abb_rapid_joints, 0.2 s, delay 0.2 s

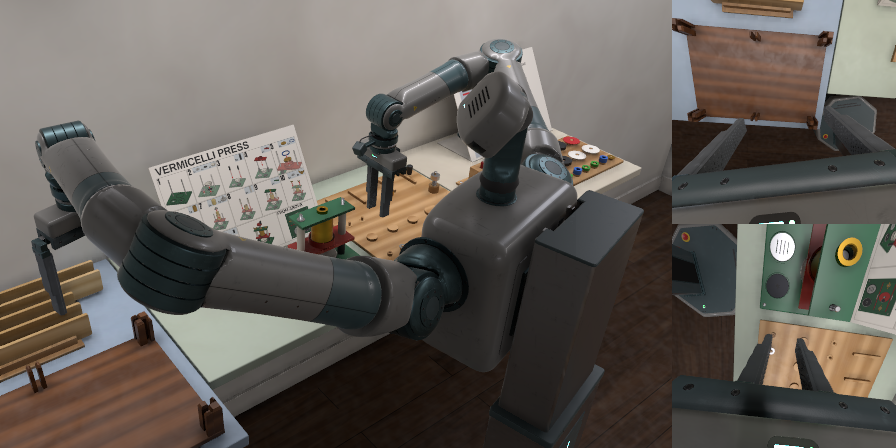R joints 113 50 -110 130 -81 79 -1, 463 -234 158, 0 0 -100, 98 -22 0, 39. L joints -16 123 21 97 122 -88 17, 501 520 340, 0 0 -100, 0 -100 0, 128. Torso joints 677. Base. Camera -373 969 1080, 52 -65 -56, -77 -64 3
T_ROB_R: MoveAbsJ [112.9,50.4,-110.4,130.0,-80.7,78.7,-1.2], vmax, fine, tool0;
T_ROB_R: g_MoveTo 38.6;
T_ROB_L: MoveAbsJ [-16.0,123.1,20.5,97.1,121.8,-87.5,17.1], vmax, fine, tool0;
T_ROB_L: g_MoveTo 128.0;
Set_torso [676.7];
Set_base [0.0,0.0,0.0];

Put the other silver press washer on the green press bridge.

T_ROB_R: MoveAbsJ [105.3,60.3,-116.8,135.2,-94.5,75.1,-3.7], vmax, fine, tool0;
T_ROB_L: MoveAbsJ [-16.0,123.1,20.5,97.2,121.6,-87.4,17.2], vmax, fine, tool0;
Set_torso [677.6];
